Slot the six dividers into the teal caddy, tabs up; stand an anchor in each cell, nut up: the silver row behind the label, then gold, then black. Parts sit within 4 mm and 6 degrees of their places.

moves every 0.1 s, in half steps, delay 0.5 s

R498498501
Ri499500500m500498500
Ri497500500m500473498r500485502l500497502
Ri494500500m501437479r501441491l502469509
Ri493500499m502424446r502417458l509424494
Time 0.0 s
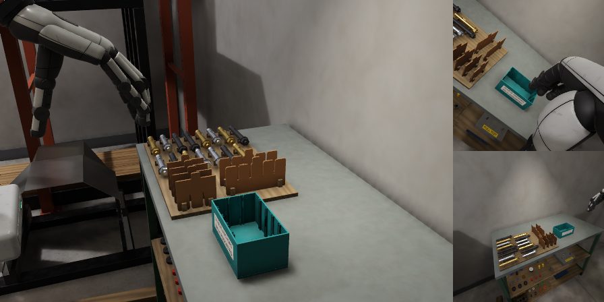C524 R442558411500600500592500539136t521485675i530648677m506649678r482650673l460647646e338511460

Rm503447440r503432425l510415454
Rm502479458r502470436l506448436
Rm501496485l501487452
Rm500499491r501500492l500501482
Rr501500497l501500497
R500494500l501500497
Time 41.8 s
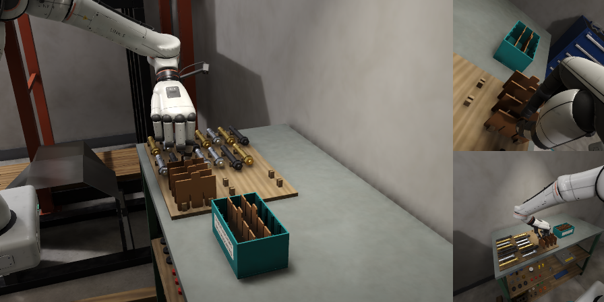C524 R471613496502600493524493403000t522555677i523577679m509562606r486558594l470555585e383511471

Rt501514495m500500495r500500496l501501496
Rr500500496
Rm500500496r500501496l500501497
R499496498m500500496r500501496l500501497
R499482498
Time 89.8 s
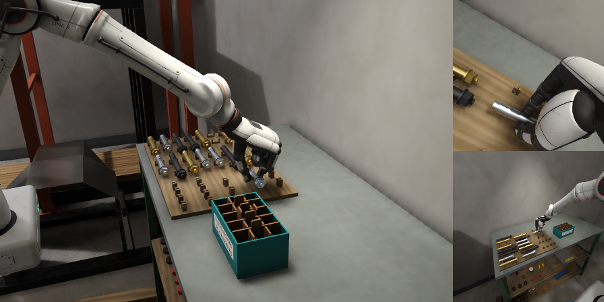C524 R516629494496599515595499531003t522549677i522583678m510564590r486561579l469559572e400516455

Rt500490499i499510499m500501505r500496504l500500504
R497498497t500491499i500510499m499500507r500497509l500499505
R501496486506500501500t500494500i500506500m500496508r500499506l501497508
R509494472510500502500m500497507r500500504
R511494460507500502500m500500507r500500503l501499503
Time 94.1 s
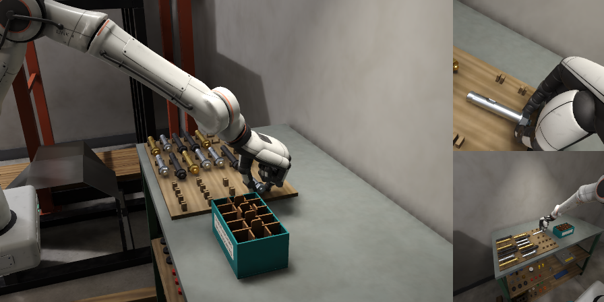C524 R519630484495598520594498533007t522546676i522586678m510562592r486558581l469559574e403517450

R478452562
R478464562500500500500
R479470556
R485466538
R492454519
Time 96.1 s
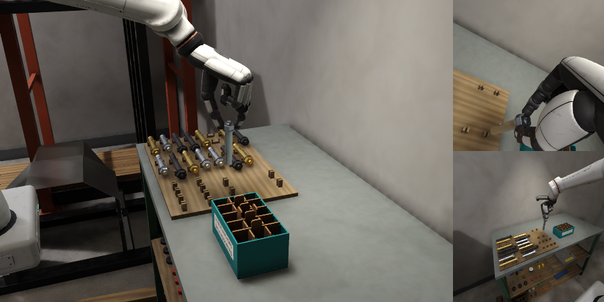C524 R497585478501600494600499500008t521546676i522585678m510564589r485560580l469559573e365503450

R528498398
R532500397
R532500400
R530500404
R527498409
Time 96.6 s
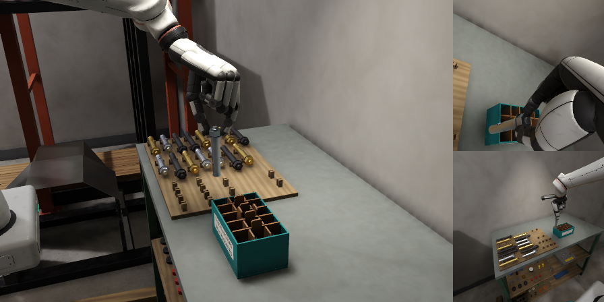C524 R493580453498598480598498480008t521546676i522585678m510564589r485560580l469559573e361502448

R522498423
R519498438
R513498456
R507498471
R503496487
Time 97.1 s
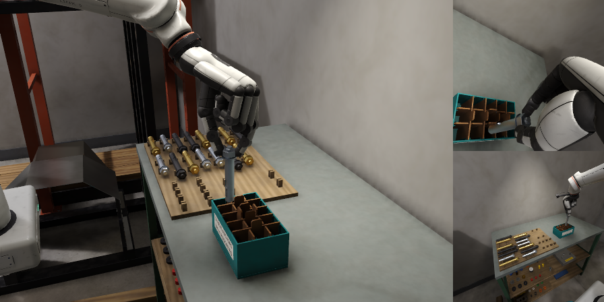C524 R502581426497598480598499480008t521546676i522585678m510564589r485560580l469559573e369503445

Rt502515496i502486496r500501499
R498496501
hold
hold
hold
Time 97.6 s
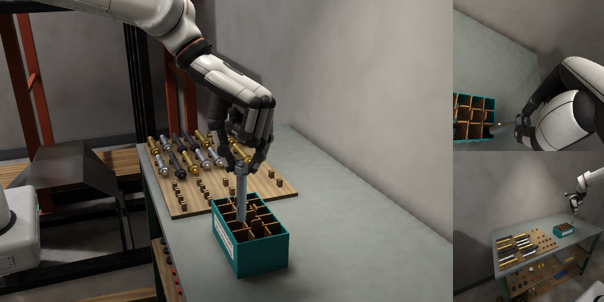C524 R506581413497598480598499480008t521546676i522585678m510564589r485560580l469559573e374504443

hold
hold
hold
R494500499499500498500
R494504499499500496500
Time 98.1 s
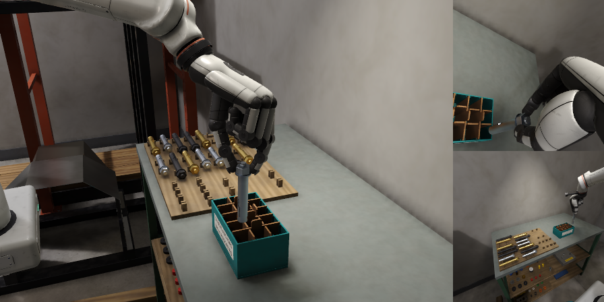C524 R506581413498598479598498480008t522546676i522586678m510564589r486561579l469559573e374504443

R494504499499500496500
R494506499499502496500
R496516501
R498530501
R498546501
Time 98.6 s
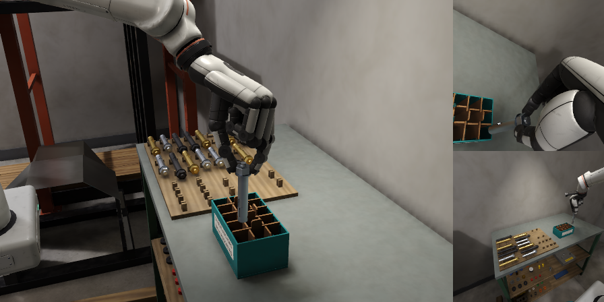C524 R506582412498598479598497480008t522546676i522586678m510564589r486561579l469559573e373504444

R497556500
R497562500
R498560501
R498556501
R498550501
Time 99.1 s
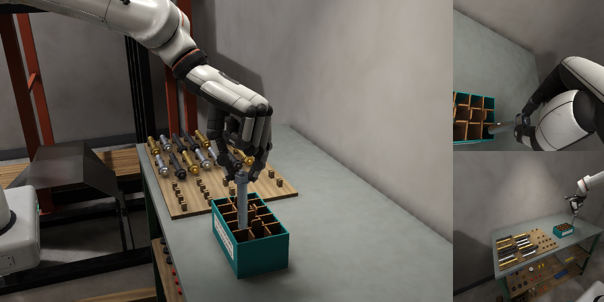C524 R506587412501598478598495479008t522546676i522586678m510564589r486561579l469559573e373504444

R497532500
R497520500
R497510500
R497508500
R497504500
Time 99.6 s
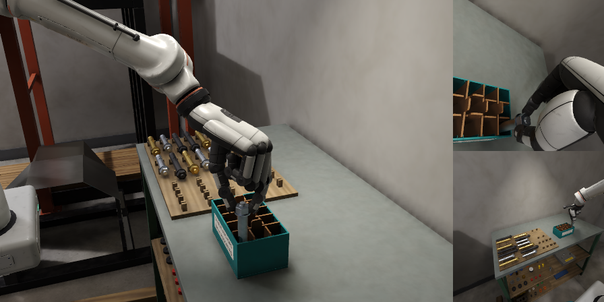C524 R506604412500598478598495479008t522546676i522586678m510564589r486561579l469559573e378505443

hold
hold
R498504501t500507498i501492498
Rt501500500i500499500
Rt500499500i500501500
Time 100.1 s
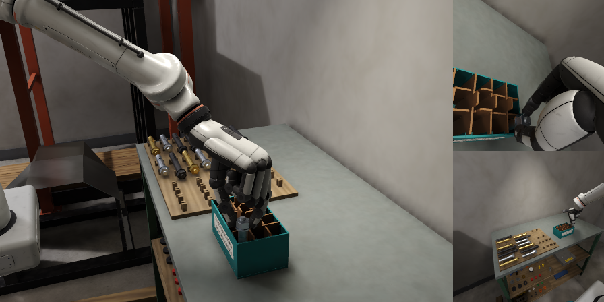C524 R506609412501598478598495479007t522546676i522586678m510564589r486561579l469559573e379506443

Rt501498500i500502500
Rt500498500i500502500
R497500500t500498500i499502500
Rt500491500i499509499m500498506r500498505l501498503
Ri499510499m500499506l500498504
Rt500495500i500506499m499499511r500498510l501497508
Ri500501500m499500506r500498507l500499505
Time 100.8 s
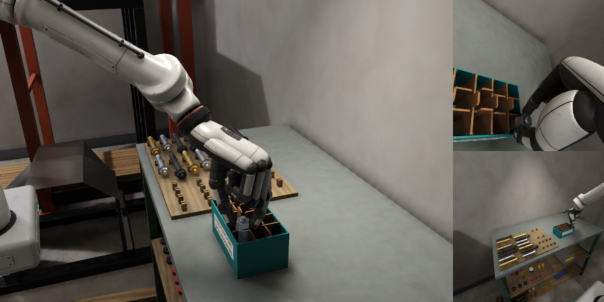C524 R506610412501598478598495479011t522544676i522588679m510564589r486561579l469559573e379506443

Rm499501505r500500505l500500504
Rm500500503r500500503l501500502
Ri500498500m500500503r500500503l501500502
Rm500500503l501500502
Rm500500503r500499502l500500502
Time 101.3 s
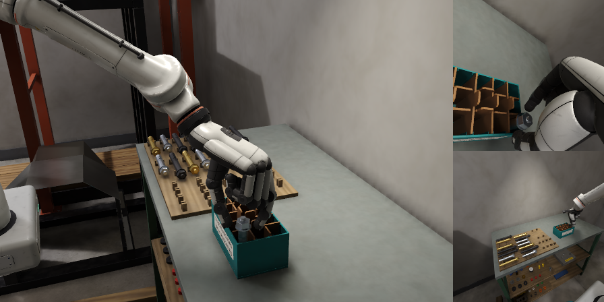C524 R506610412501598478598495479023t522536676i521598678m509562598r486558588l469556579e379506443

R497490500m500500503
R499474498l501499501
R498456504
R496446514500498500500
R491454533501496502500
R486474555504494502500
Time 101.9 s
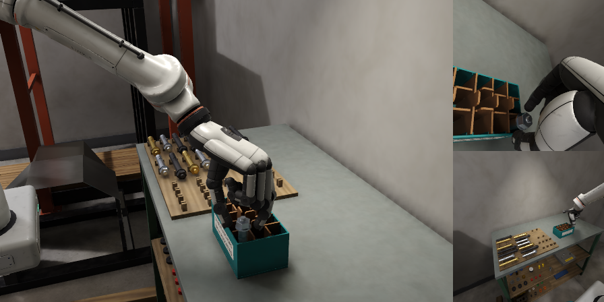C524 R506610412501598478598495479023t522536676i521597678m509562604r486557594l469556584e379506443

R480490580504490502500
R475496600504488502500
R473498612507486502500
R474500617507486502500
R471502619507484502500
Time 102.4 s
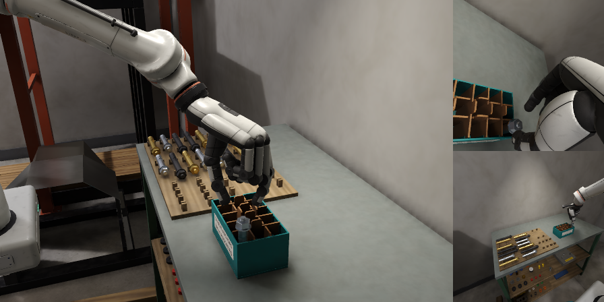C524 R504599420501598479598495482022t522536676i521597678m509562605r486557594l470555584e373504444

R471506619508484504500
R472512618510484502500
R474518617510484502500
R472524615510484502500
R472528615510486502500
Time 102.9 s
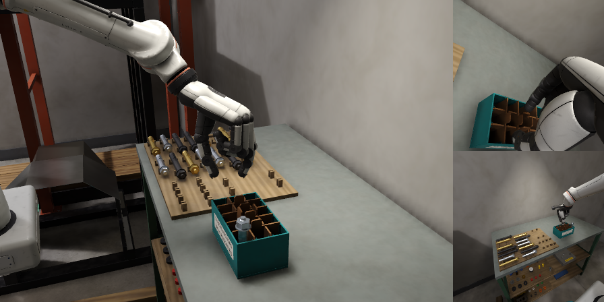C524 R498599450503598483600496494022t522536676i521597678m509562605r486557594l470555584e366503448

R473528612510486502500
R473530612508484504500
R472530615508484504500
R474528614510484502500
R472530615510484502500
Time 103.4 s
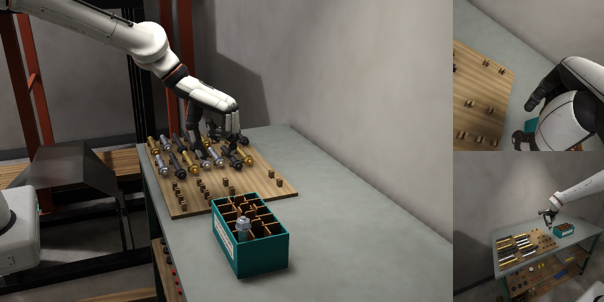C524 R490604482503599489600498509022t522536676i521597678m509562605r486557594l470555584e365503451

R474528611508486501500
R476528597508488501500
R479532579508488501500
R488532551
R495530522506496501500
